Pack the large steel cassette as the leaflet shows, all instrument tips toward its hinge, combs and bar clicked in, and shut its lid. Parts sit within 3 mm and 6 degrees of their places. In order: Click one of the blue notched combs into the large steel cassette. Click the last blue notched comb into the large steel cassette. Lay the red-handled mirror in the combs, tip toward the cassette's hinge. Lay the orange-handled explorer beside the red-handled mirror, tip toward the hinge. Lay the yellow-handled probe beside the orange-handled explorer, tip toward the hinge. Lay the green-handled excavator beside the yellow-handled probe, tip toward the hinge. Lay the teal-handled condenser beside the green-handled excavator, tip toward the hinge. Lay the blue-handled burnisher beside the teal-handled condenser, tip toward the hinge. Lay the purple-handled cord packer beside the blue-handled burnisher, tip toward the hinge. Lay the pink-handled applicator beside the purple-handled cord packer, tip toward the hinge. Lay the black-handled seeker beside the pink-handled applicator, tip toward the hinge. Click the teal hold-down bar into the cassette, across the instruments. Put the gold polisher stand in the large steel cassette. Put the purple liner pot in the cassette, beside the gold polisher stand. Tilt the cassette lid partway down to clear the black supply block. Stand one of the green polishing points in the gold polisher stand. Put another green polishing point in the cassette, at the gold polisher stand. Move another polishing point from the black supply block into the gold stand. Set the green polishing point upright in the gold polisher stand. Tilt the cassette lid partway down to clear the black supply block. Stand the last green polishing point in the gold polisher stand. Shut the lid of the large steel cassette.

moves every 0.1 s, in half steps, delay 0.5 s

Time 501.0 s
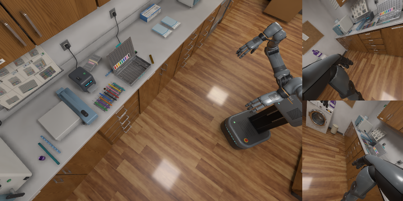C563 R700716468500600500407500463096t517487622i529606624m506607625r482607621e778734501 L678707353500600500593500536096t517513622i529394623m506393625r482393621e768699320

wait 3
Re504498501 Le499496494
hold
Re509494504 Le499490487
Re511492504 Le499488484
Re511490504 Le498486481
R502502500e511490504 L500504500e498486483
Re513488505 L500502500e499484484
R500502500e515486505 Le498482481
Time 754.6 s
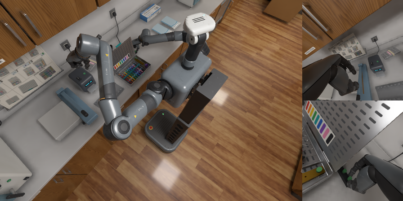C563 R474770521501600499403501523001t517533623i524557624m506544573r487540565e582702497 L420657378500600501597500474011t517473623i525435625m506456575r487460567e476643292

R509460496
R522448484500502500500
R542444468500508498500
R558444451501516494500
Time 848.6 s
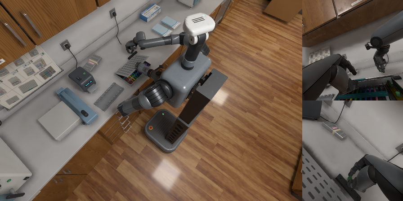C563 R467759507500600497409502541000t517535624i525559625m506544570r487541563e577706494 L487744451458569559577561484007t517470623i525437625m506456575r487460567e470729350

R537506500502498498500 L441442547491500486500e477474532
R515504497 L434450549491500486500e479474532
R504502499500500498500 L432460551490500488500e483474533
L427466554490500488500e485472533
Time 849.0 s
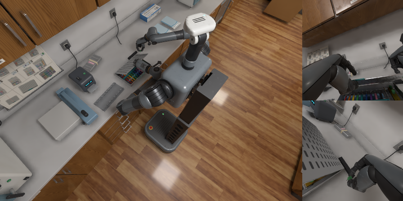C563 R490758512500600497403501524000t517535624i525559625m506544570r487541563e599696498 L483736454461573556580558482007t517470623i525437625m506456575r487460567e468728351

L427474554492500488500e487472534
L427486554492500488500e488474534
L427494552492500488500e490474535
L439502544494500490500t501498500e494478529
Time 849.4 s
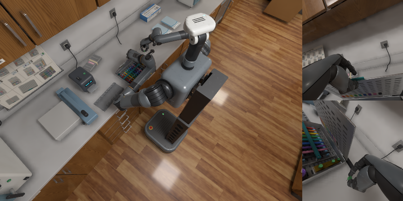C563 R497758512501600499402501522000t517535624i525559625m506544570r487541563e607693497 L470725464469580551585547478007t516470624i525437625m506456575r487460567e464722357

L454506535495500493500t501499500e495482523
L469506522497500495500
L481502512498500498500t500501500
L490502508
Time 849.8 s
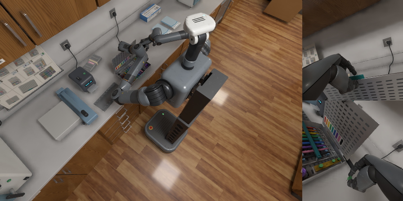C563 R497759512501600499402501522000t517535624i525559625m506544570r487541563e607693497 L454720476477586545589537475006t517469623i525437625m506456575r487460567e461716365

L492504507498500500500t499504500i500498500
L495502503
Lt499504500i500498500
Lt500502500
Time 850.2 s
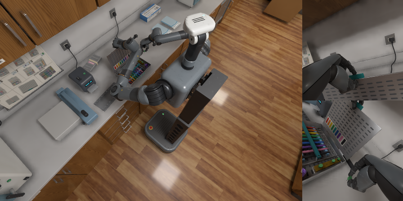C563 R497759512501600499402501522000t517535624i525559625m506544570r487541563e607693497 L445722483481589541591531473005t518468623i525437625m506456575r487460567e459712370

hold
hold
L498484502t500499500
L493468505
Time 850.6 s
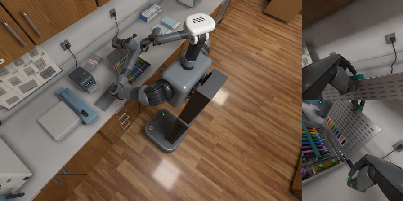C563 R497758512501600499402501522000t517535624i525559625m506544570r487541563e607693497 L444722484482590540591531473010t517472624i525436625m506456575r487460567e459712371

L492458507
L492456500
L487472475497504497500
L482492443493508494500e478500448
L476508411490510492500e475506417
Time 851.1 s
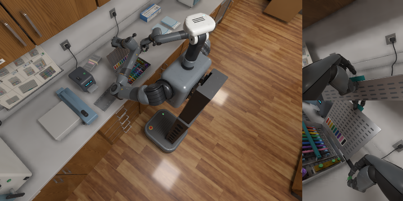C563 R497759512501600499402501522000t517535624i525559625m506544570r487541563e607693497 L443720484482590540591531473011t517473624i525435625m506456575r487460567e459711372

L470514391488512491500e479508397
L472518383485514493500e487506389
L474520384485514493500e494500386
L474522384485512493500e500494385
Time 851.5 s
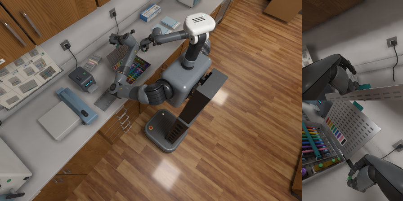C563 R497759512501600499402501522000t517535624i525559625m506544570r487541563e607693497 L441713481484591539591529470011t517472624i525435625m506456575r487460567e458709372

L474524386485512495500e506486385
L474524384485512495500
R498498498 L474524384485512495500
R494492489502496500500 L476524384484510497500
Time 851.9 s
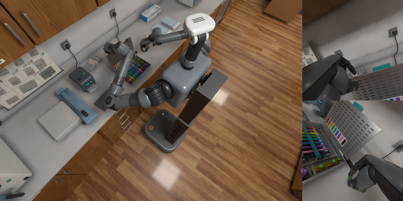C563 R496758512501600499402501522000t517535624i525559625m506544570r487541563e607692497 L435716458492595532589521460011t517472624i525435625m506456575r487460567e453710351

R487486475502490500500 L476524384484510497500
R475494447500480502500 L475524386486510499500
R463508425500472502500 L477526387486510499500
R460520420500472500500 L478528385486508499500
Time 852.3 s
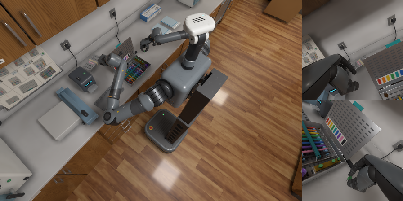C563 R497759512501600499402501522000t517535624i525559625m506544570r487541563e607693497 L429722432498598522586513450011t517472624i525435625m506456575r487460567e455708326

R468526430500476498500 L479526387487508501500
R481524455500484500500 L483524400489508502500
R493522476 L487524417489506502500
R500514492500498500500 L494518443
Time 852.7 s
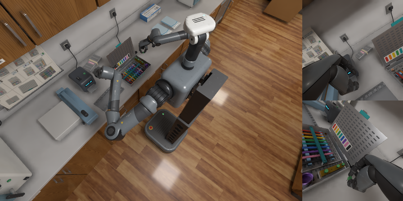C563 R493757504500600499401500511000t517535624i525559625m506544570r487541563e606693497 L424727407501599512581506442011t517472624i525435625m506456575r487460567e463699302

L499514467496502501500
L501508486
R500500500
hold
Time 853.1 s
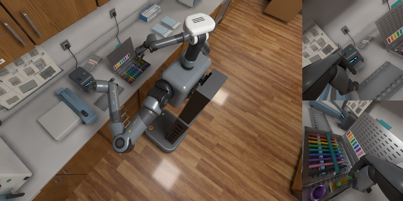C563 R486762491501600500400501496000t517535624i525559625m506544570r487541563e599699497 L420732383500600504578502437011t517472624i525435625m506456575r487460567e477692286

hold
R505502503496500509500
R507504506494500517500
R505508503496500511500
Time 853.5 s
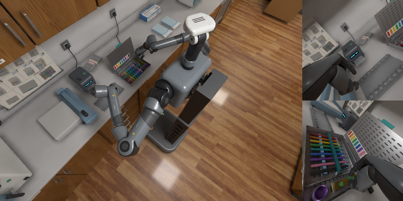C563 R486764490501600500400501496000t517535624i525559625m506544570r487541563e598700497 L419735377500600501577501436011t517472624i525435625m506456575r487460567e483693282

R502508500
L498500500
hold
hold
hold
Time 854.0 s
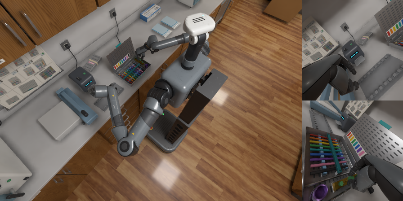C563 R487764491495600497400495496000t517535624i525559625m506544570r487541563e601700496 L419735377500600501577501436011t517472624i525435625m506456575r487460567e483693282

R500500500502508500500
R498500500502514500500
R498500500502516500500
R498500500502514498500
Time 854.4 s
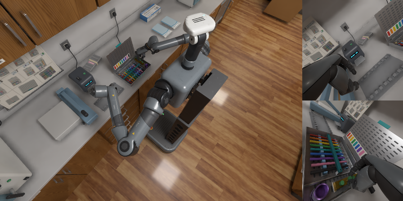C563 R487765491494600497400493496000t517535624i525559625m506544570r487541563e602701496 L419735377500600501577501436011t517472624i525435625m506456575r487460567e483693282

R498500498502508498500
hold
hold
hold
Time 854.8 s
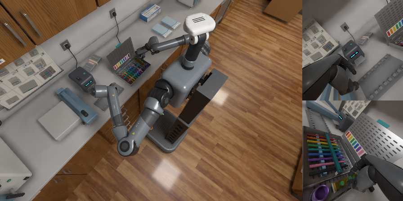C563 R487765491493600498400493501000t517535624i525559625m506544570r487541562e602703495 L419735377500600501577501436011t517472624i525435625m506456575r487460567e483693282

R502500500
hold
R502500500
R502502500
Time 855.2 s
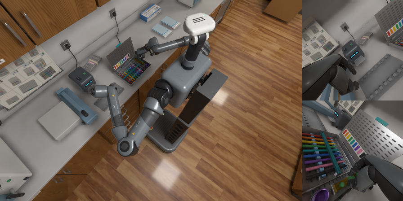C563 R487765491494600499400494508000t517535624i525559625m506544570r487541562e602705493 L419735377500600501577501436011t517472624i525435625m506456575r487460567e483693282

R500504500
R500504500
R500504500
R500506500
R500508500
R500508500
R500506500
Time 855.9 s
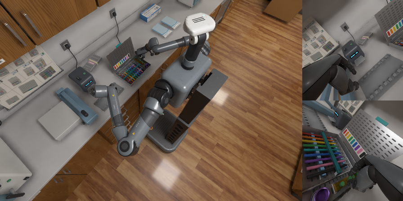C563 R487766491494600500400494508000t517535624i525559625m506544570r487541562e603705493 L419735377500600501577501436011t517472624i525435625m506456575r487460567e483693282

R500506500
hold
R500502500
hold
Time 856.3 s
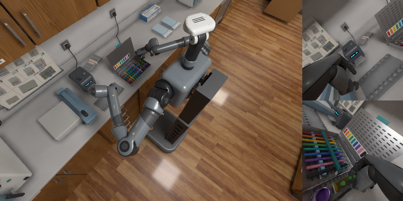C563 R487767491494600500400494507000t517535624i525559625m506544570r487541562e603706493 L419735377500600501577501436011t517472624i525435625m506456575r487460567e483693282

hold
hold
hold
R500502500
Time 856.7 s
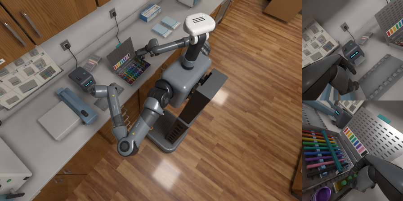C563 R487768491494600499400494507000t517535624i525559625m506544570r487541563e602706493 L419735377500600501577501436011t517472624i525435625m506456575r487460567e483693282

hold
Rt501502499
Rt500501500i500499500
Rt500499500i500501500
Rt500499500i500502500
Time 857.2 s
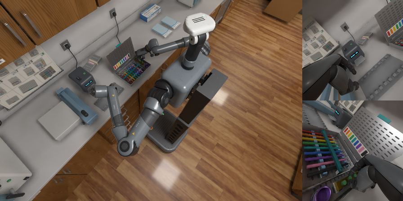C563 R487769491494600499400494507000t517535624i525559625m506544570r487541563e602706493 L419735377500600501577501436011t517472624i525435625m506456575r487460567e483693282

Rt500498500i500502500
Rt500497500i500503500
Rt500497500
Rm500500502r500500502
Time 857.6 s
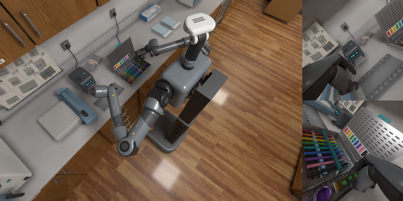C563 R487769491494600499400494507000t516535624i525559625m506544570r487541563e602707493 L419735377500600501577501436011t517472624i525435625m506456575r487460567e483693282

Rm500500503r500500503
Rm500500503
hold
hold
R502494500
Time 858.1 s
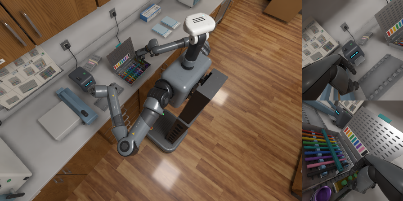C563 R487769491494600499400494508005t516531624i525562625m506544570r487541563e602707493 L419735377500600501577501436011t517472624i525435625m506456575r487460567e483693282

R502490500t500497500i500502500
R500494500t500496500i500503500m500500501r500500501
R498500500
R497502497m500500501
Rt500498500
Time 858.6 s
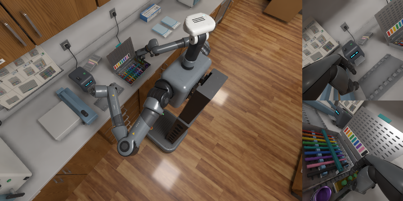C563 R487769491494600499400494507006t516531624i525563625m506544573r487541565e602707493 L419735377500600501577501436011t517472624i525435625m506456575r487460567e483693282

hold
hold
hold
R500500498
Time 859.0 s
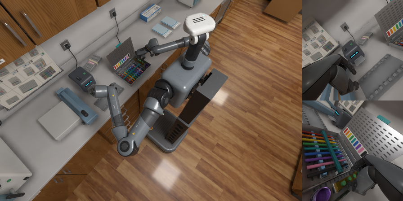C563 R487768491494600500400494507010t516528624i525565625m506544574r487541566e602706493 L419735377500600501577501436011t517472624i525435625m506456575r487460567e483693282

R501500496
R501500496
R501500496
hold
R500500498
R500500498
hold
